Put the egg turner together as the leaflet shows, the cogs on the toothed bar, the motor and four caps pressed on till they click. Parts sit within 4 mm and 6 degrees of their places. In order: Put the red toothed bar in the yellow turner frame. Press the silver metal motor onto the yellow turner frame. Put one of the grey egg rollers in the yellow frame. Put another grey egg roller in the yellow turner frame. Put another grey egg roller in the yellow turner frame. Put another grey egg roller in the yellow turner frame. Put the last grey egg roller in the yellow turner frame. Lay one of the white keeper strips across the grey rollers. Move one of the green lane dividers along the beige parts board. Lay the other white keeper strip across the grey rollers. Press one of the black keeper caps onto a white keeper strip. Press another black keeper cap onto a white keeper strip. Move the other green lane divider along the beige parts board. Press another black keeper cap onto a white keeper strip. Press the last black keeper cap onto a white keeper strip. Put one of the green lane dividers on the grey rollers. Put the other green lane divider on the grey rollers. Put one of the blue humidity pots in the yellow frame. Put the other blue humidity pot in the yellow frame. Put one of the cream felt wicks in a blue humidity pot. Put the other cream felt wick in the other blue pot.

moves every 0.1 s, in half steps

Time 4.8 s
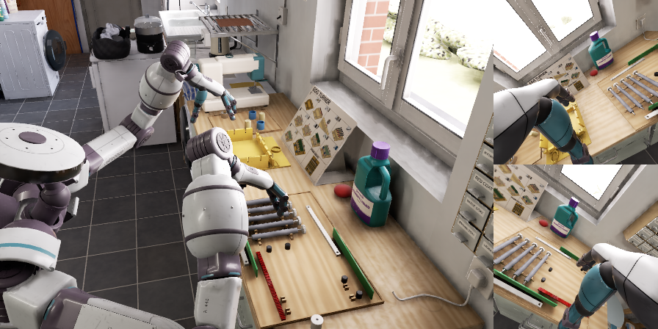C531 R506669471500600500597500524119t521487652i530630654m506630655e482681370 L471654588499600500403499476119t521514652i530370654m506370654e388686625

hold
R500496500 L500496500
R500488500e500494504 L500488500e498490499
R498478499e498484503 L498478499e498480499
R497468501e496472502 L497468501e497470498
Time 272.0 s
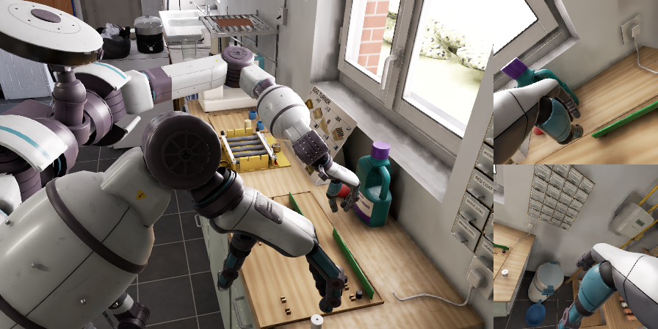C531 R511609351500600500599500483119t521486652i530630654m506630655e399616310 L577698511500600500403500475014t522458653i529424655m505423654e493611599

L496520395500508500500t500502500e545508427
L499526387500508500500e545512419
L495530390500508500500e543518418
L496526402e536516426
L494528420498504499500e528518437
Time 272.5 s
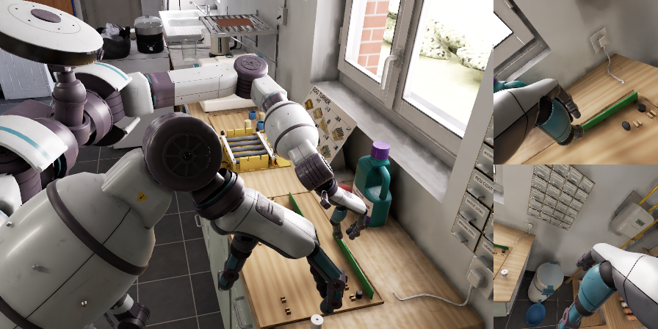C531 R511609351500600500599500483119t521486652i530630654m506630655e399616310 L577704484499600500402500481016t522460653i529424655m505423655e504614580

L497526453498504499500
L499522480
L499516497
L500508500
hold
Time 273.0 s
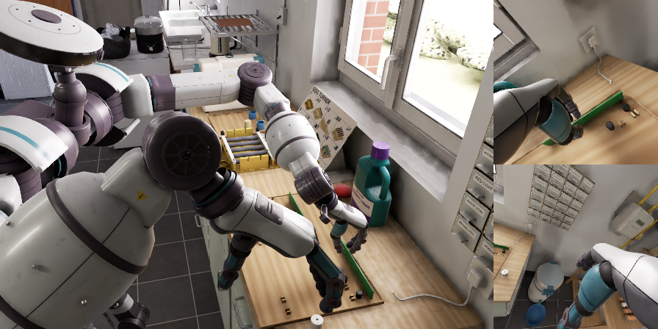C531 R511609351500600500599500483119t521486652i530630654m506630655e399616310 L576709478500600500402500483016t522460653i529424655m505423655e507617574

hold
hold
hold
hold
L506504502
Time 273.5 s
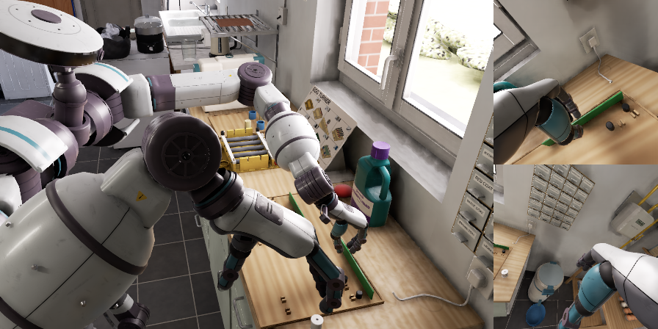C531 R511609351500600500599500483119t521486652i530630654m506630655e399617310 L576709478500600500401500483016t522460653i529424655m505423655e507617574

L512512500
L522522500
L527530498
L523534501
L513534501500502500500e503512488
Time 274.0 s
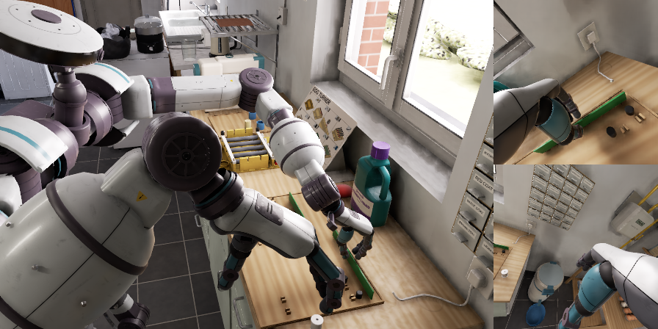C531 R511609351500600500599500483119t521486652i530630654m506630655e399617310 L582716478499600500401499483016t522460653i529424655m505423655e508621572

L506526502
L503516499
L498512499
hold
hold
Lt500499500i500502500m500502500
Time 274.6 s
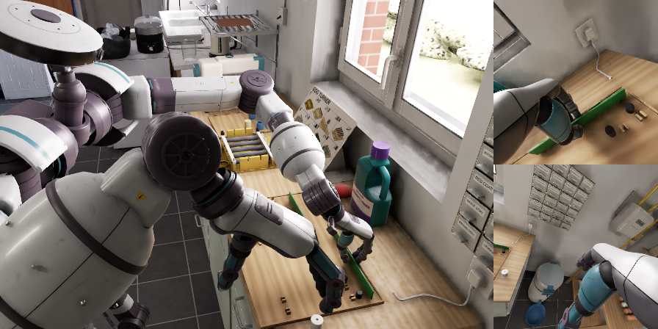C531 R511609351500600500599500483119t521486652i530630654m506630655e399616310 L582719478500600500401500484016t522460653i529424655m505423655e508622570

Lt500496500i500506500m500505500
Lm500505500
Lt500496500i500506500m500506500
Lt500496500i500506500m500506500
Li500506500m500506500
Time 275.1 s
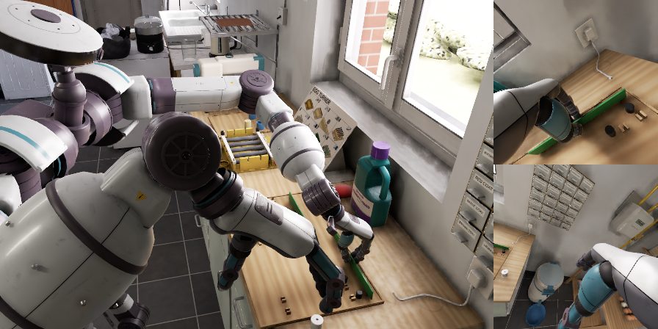C531 R511609351500600500599500483119t521486652i530630654m506630655e399616310 L582719478500600500401500484004t522456653i529431655m505431655e508622570

Lt500496500
Lt500497499i500504498m501501499
Lt501490497i500507497m501502498
Lt502484494i500511495m501504497
Lt502483494m500505497
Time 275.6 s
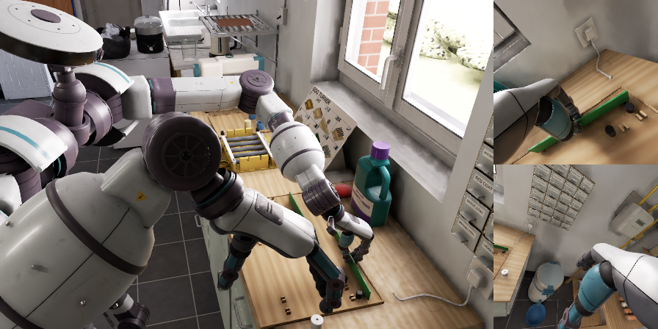C531 R511609351500600500599500483119t521486652i530630654m506630655e399616310 L582719478500600500401500484000t522454653i530434655m506433654e508622570

Li499512495m500506497
hold
L500494500
L500488500
L500478500
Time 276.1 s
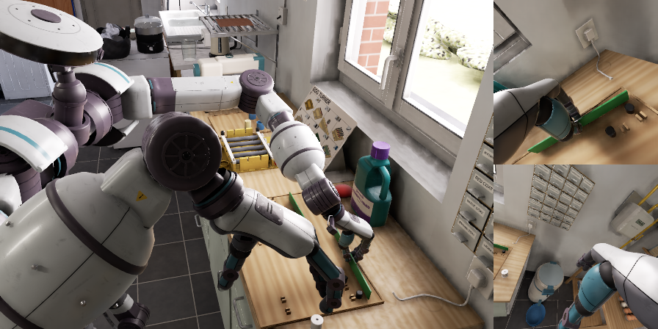C531 R511609351500600500599500483119t521486652i530630654m506630655e399616310 L582718478500600500401500484000t522453653i529434655m506434654e508622571

L499474502
L500474500
L500482500
L500490500
hold
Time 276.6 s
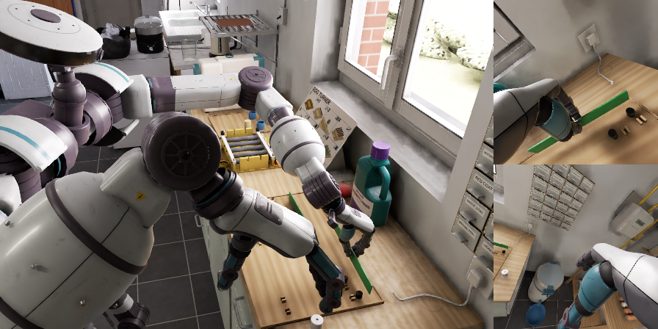C531 R511609351500600500599500483119t521486652i530630654m506630655e399616310 L582713478500600500401500484000t522453653i529434655m506434654e507620572

hold
hold
L500490500
L500478500
L493458500e498472506
L477448499e495466511
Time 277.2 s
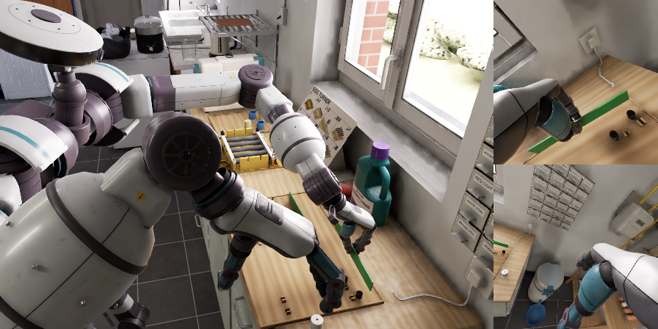C531 R511609351500600500599500483119t521486652i530630654m506630655e399616310 L582709478500600500401500484000t522453653i529434655m506434654e507617573

L446456499501498498500e491470521
L416476498e491484525
L398492499502498501500e491492525
L397492498e490494522
L396494495501498503500e492494516
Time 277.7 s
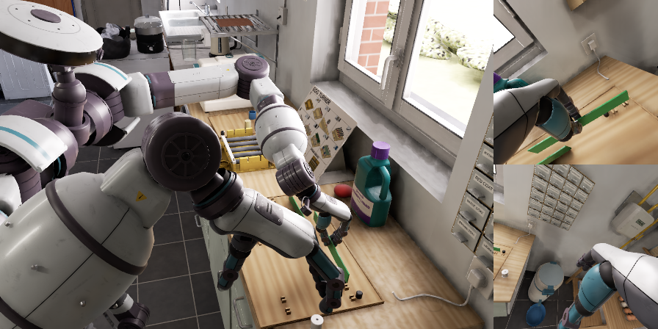C531 R511609351501600500599500483119t521486652i530630654m506630655e399616310 L561701477501600500402501482000t522453653i529434655m506434654e505613579

L395502497501498503500e495500511
L401518498e498510506
L411538497501498503500e501522498
L437558498e504532491
L468562498e504536486
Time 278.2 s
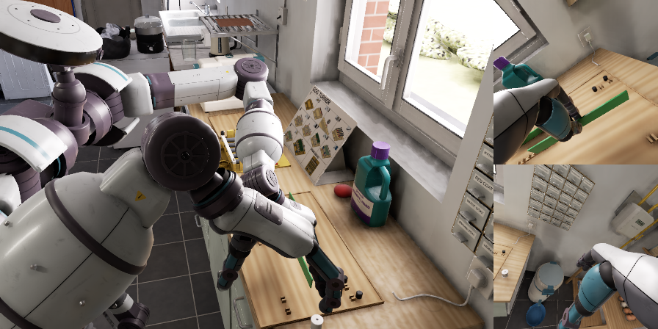C531 R511609351501600500599500483119t521486652i530630654m506630655e399616310 L538708476501600500402501480000t522453653i529434655m506434654e504616580

L489552498e504528491
L496534500
L500514500
hold
hold
